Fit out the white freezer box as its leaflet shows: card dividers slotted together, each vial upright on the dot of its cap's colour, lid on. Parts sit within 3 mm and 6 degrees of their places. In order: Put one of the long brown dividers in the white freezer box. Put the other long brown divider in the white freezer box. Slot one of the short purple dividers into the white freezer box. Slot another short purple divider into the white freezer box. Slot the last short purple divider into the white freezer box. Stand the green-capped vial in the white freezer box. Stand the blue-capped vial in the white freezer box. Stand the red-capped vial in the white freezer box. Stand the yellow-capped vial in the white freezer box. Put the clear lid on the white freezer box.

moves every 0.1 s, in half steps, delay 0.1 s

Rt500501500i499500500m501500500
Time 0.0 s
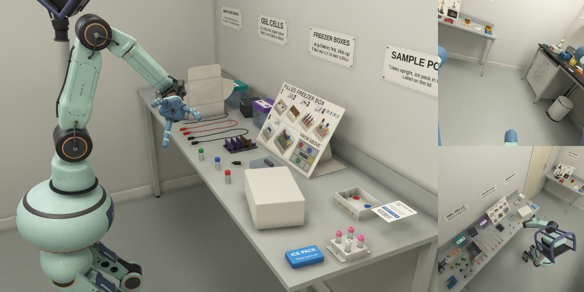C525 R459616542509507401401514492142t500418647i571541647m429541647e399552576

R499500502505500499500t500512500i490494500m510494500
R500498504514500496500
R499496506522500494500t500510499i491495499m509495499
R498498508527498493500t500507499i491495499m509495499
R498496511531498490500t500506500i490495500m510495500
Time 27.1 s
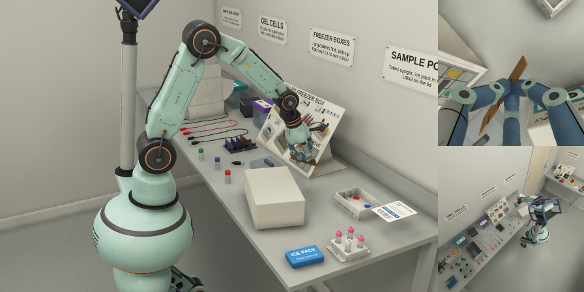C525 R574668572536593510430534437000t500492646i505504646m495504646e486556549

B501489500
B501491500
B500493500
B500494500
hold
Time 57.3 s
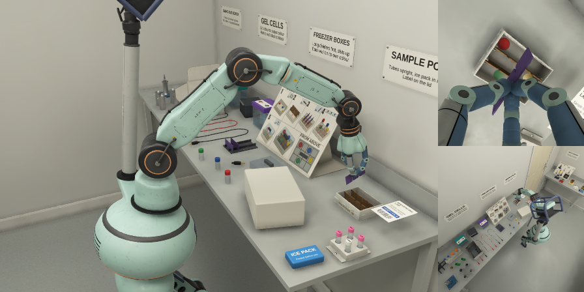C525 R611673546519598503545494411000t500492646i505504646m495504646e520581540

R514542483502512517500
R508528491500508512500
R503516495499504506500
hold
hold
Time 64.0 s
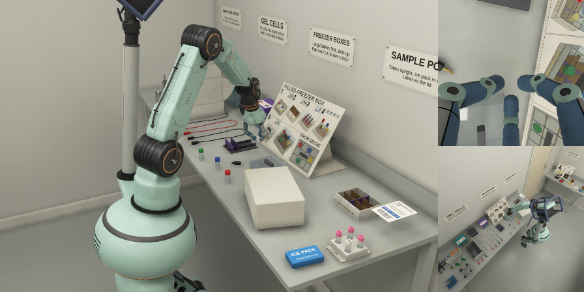C525 R532675645518596522598480506018t500483646i514509647m486509647e483564574

R435510585486472508500
R436522583483472509500
R446532570481474510500
R464536551480480511500
R478534534482486511500
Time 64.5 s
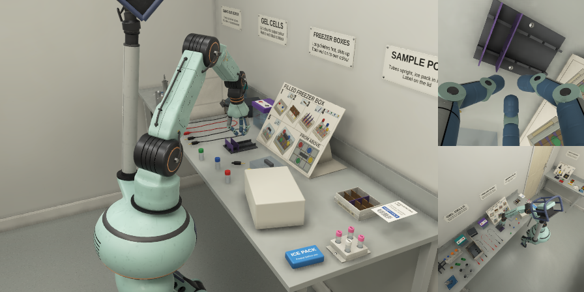C525 R515680666506599509594491534018t500483646i514509647m486509647e483577592

R486526520486490508500
R491516511490494506500
hold
hold
hold
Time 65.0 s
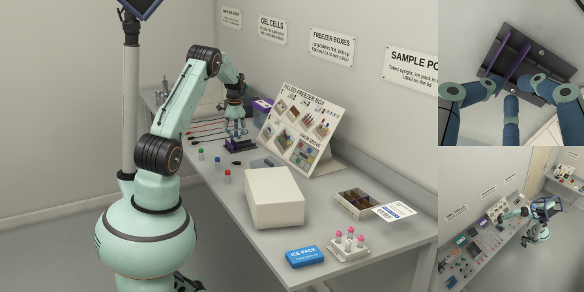C525 R512685670500600500592500540018t500483646i514509647m486509647e484583598

R500500500
R499502502
R498516503500502500500
R500528504500504500500
R500532504
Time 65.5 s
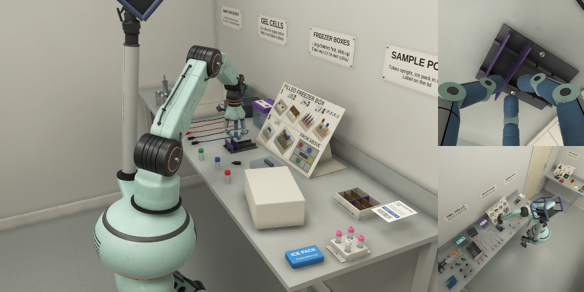C525 R512688670500600500592500538018t500483646i514509647m486509647e484585599

R501526503
R500514500
R500504500
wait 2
Rt500504500i495497500m504497500
hold
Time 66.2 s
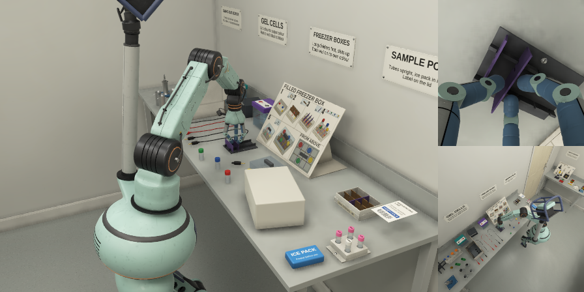C525 R512692671500600500592500538017t500483646i514509647m486508647e484587601

Rt500505500i495497499m504497500
Rt500504500i495496499m505498500
Rt500504500i495497500m505498500
Rt500505500i496497500m505497500
Rt500499500i501500500m505497500
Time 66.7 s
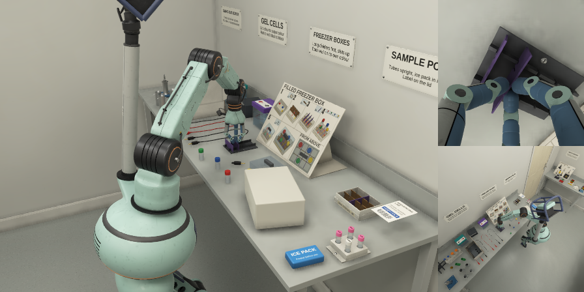C525 R512692671500600500592500538003t500489647i507505647m492505647e484587600

Rt500507496i490494494m510494494
Rt500516490i480488485m518489485
Rt500522486i473485478m524485478
R500490500t500520487
R500474500t500520488i475486480
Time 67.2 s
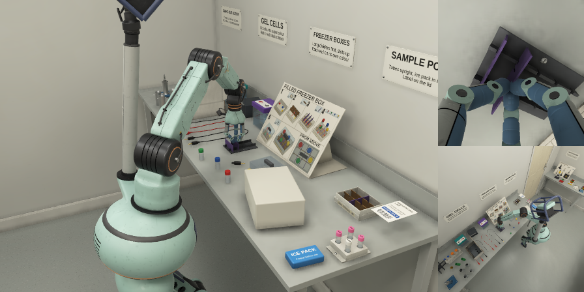C525 R512692671500600500592500538000t500491646i505503646m495503646e484586600

R501458498504502498500
R504446493510506494500
R513440482518512492500
R523440465522518490500
R538450446522522490500
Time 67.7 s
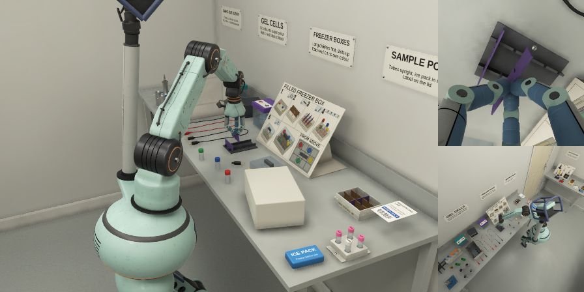C525 R514679668505599510595492532000t500491646i505503646m495503646e482574589

R553464429521526491500
R562482416517528491500
R565492411513528494500
R567498412510528494500
R566500413507526495500
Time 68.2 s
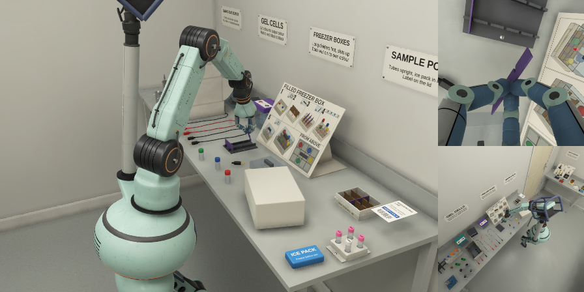C525 R530672647517596524598482505000t500491646i505503646m495503646e483562571

R567502412507528495500
R567500412506528497500
R566500413505528496500
R567500412502528497500
R566500413502528497500
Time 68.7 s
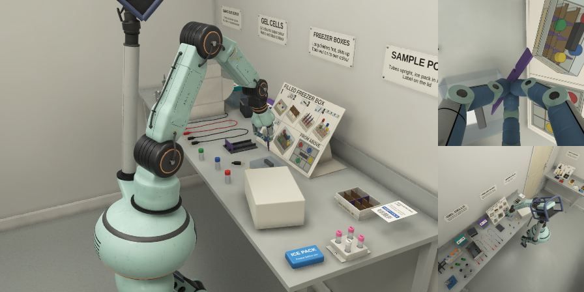C525 R548672624526593524595479479000t500491646i505503646m495503646e485558560

R566500413502528497500
R567500412503528499500
R567500412502528501500
R567500412500528500500
R568500414500528500500
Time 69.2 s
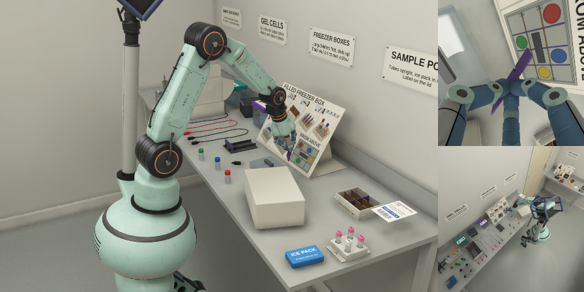C525 R566672599532593519586479454000t500491646i505503646m495503646e489559554

R568500414500526500500
R567500412499528502500
R566500413500528504500
R568500414500528504500
R569500413500528504500
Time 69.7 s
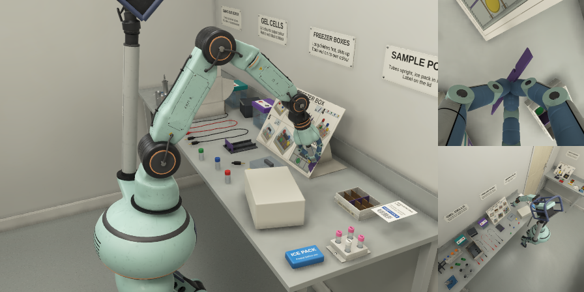C525 R585672576534593511572482433000t500491646i505503646m495503646e498562548

R566500413501526505500
R566502413500526507500
R566504413500528512500
R568510414501528514500
R567518416503526515500
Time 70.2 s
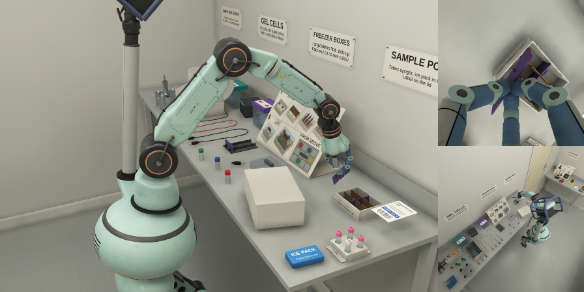C525 R603672551527596504554489417000t500491646i505503646m495503646e512573541

R557528429502524517500
R544534447501520522500
R530534464501514522500
R519526479500510516500
R511516488499506509500
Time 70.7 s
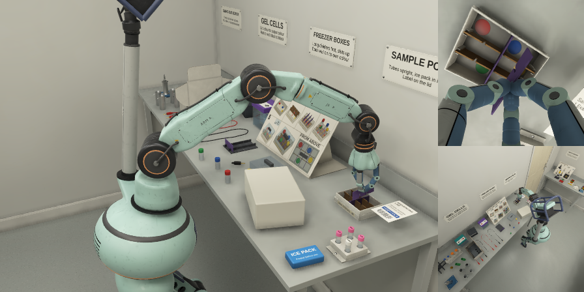C525 R615680536509600503539499408000t500491646i505503646m495503646e528591535

hold
R500502500
hold
hold
R499504502499500497500
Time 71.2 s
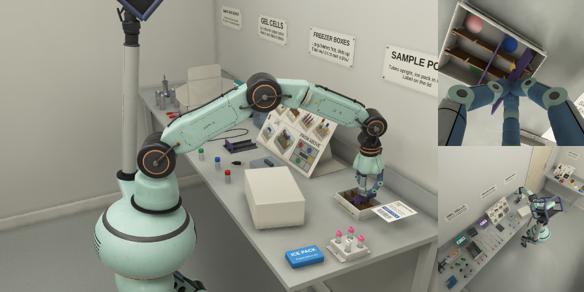C525 R616682535507600502538500407000t500491646i505503646m495503646e529593535

R497506501
R497508501499500497500
R499510502
R500508500
R498506499
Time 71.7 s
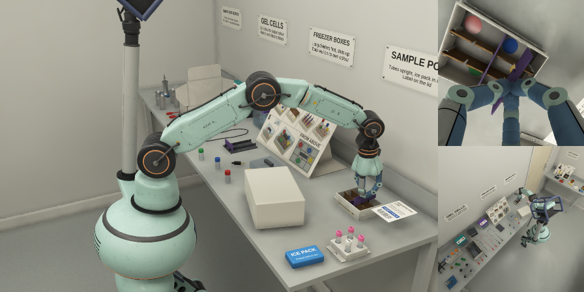C525 R615684535509600502538498407000t500491646i505503646m495503646e528592536

R498504499
R498502499
R498502499499500502500
R500502500498500503500
R502502501497500505500
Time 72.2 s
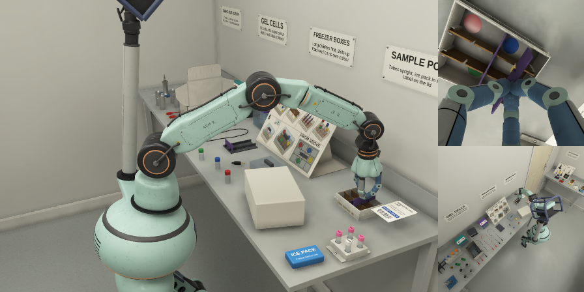C525 R615684535508600502538498407000t500491646i505503646m495503646e529593536

R502504501498500508500
R502504501498500508500
R503506502497498505500
R503510502498498503500
R502512501
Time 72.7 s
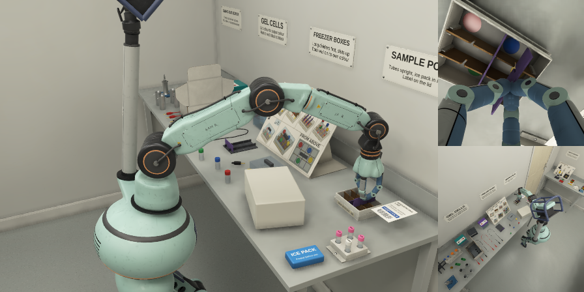C525 R615686535502600499538498408000t500491646i505503646m495503646e531598536

R500512500
R500512500
R500512500
R500510500
hold
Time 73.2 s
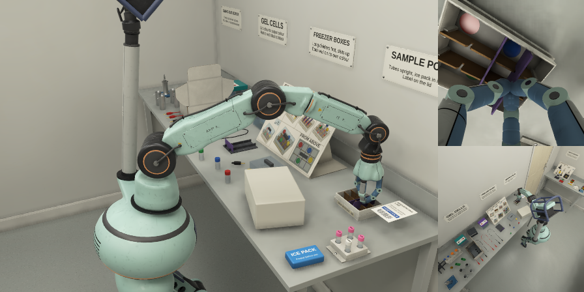C525 R616689535502600499538498408000t500491646i505503646m495503646e532600536

hold
hold
Rt500515492i481489486m518489486
Rt500505498i493496496m507496496
Rt500499500i501500500m499500500
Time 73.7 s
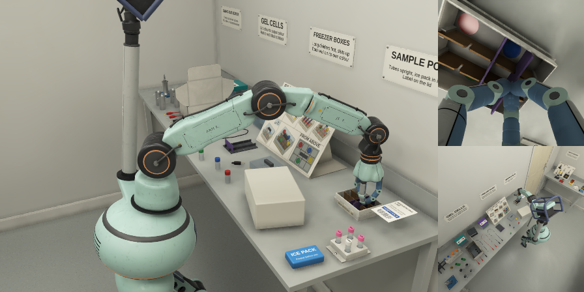C525 R615689535502600499538498408000t500491646i505504646m495504646e532600536

Rt500497500i503501500m498501500
Rt500496499i504502499m496502499
Rt500493500i507503500m493503500
hold
Rt500498501m495503501
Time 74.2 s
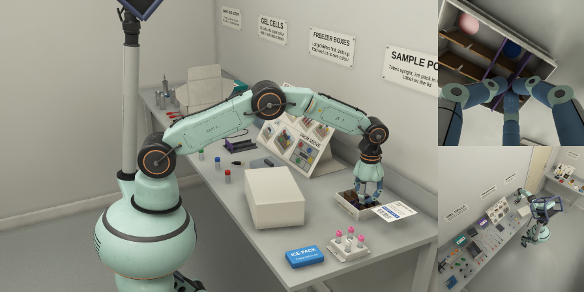C525 R615689535502600499538498408012t500484646i511507646m489506646e532600536

R500498500
R499486502500500496500i501501500
R496472502501498491500
R492462507499492486500
R486458513500488479500
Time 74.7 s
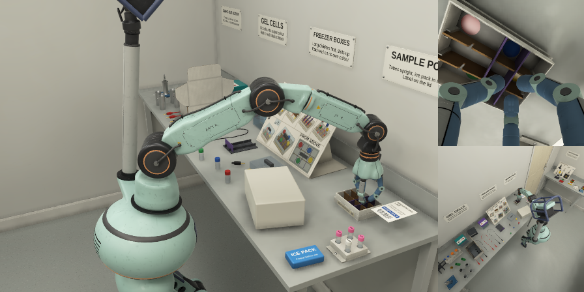C525 R615685536507600499540497408017t500483647i514508646m486509647e528592537

R468454535501482475500
R449456556500476477500
R437468572500474479500
R433484579500474484500
R429494584498474487500
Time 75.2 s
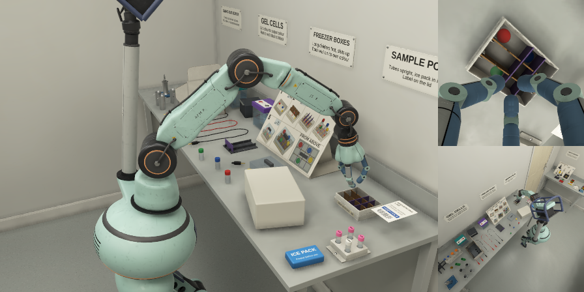C525 R604675550527596503556487418017t500483647i514508646m486509647e510571543

R430500582499474490500
R429500584501472491500
R430500582500472493500
R431500580500474496500
R430500582499474497500
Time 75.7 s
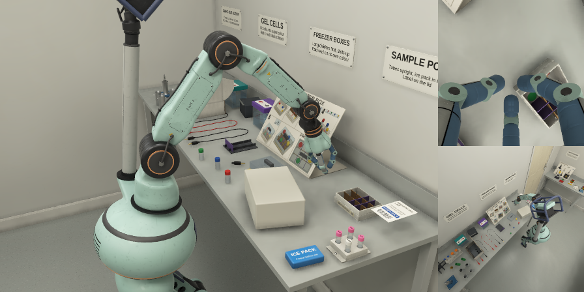C525 R585675572535593509573479434017t500483647i514508646m486509647e497562549

R431500583498472499500
R432500581500472500500
R432500581500474500500
R431500583500474500500
R430500585499472502500
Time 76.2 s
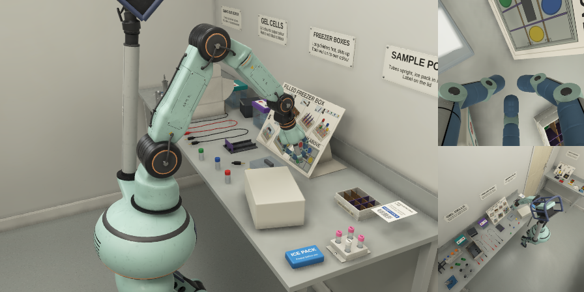C525 R566675595533593517586477455017t500483647i514508646m486509647e488558554

R432500581498472503500
R431500583498472503500
R431500583498474503500
R431500583498474503500
R430500585496472502500
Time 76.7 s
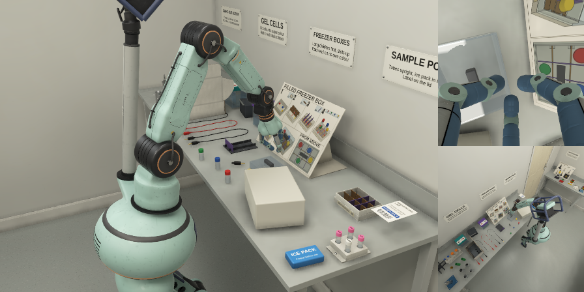C525 R547675618527594522595478479017t500483647i514508646m486509647e484558560

R430502585495472504500
R431500583494472506500
R430500585494472506500
R431500583492472507500
R430502585492472507500
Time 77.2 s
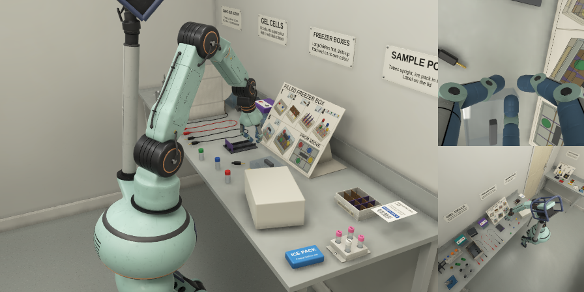C525 R528675641517596522598481506017t500483647i514508646m486509647e481561571

R433506584489474507500
R434516582486472508500
R440528576483474509500
R452534560481478510500
R467536541481484510500
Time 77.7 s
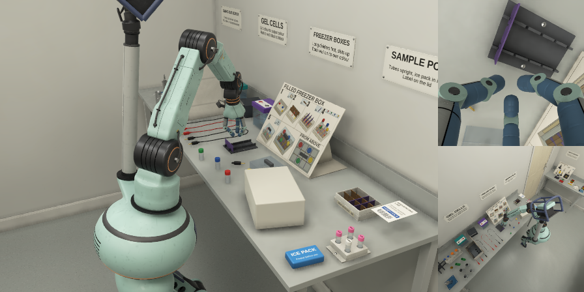C525 R510679662506599511594491532017t500483647i514508646m486509647e480572589

R481530526486490508500
R488522516489492507500
R495512509
R499504502
R501500498500500500500
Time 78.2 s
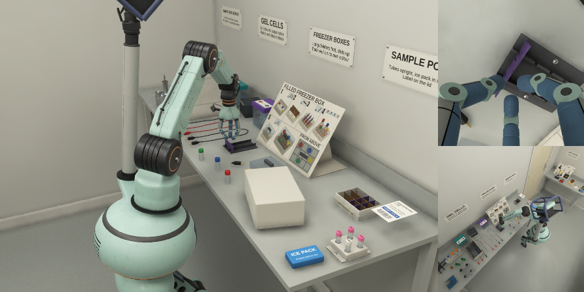C525 R505685667500600500592500540017t500483647i514508646m486509647e481580596

R501498498
R500500500
R500502500
R499516502500502500500
R500530504500504500500
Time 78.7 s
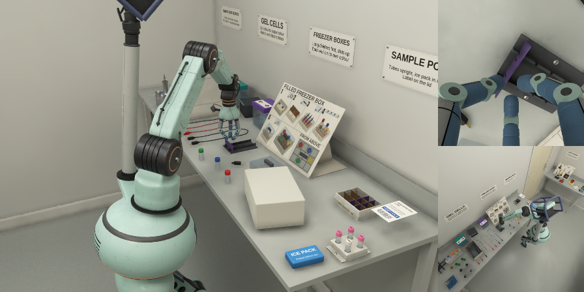C525 R505687667500600500592500539017t500483647i514508646m486509647e481580597

R501532503
R502526501
R500514500
R500506500
hold
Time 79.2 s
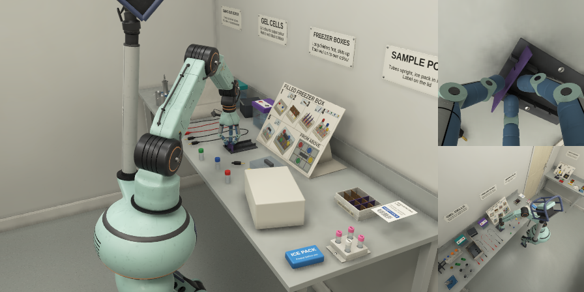C525 R506692668500600500592500538017t500483647i514508646m486509647e482583599

hold
Rt500505500i496498500m504497500
hold
Rt500506500i496498500m504497500
Rt500506500i496497500m505497500
Rt500505500i496497500m505498500
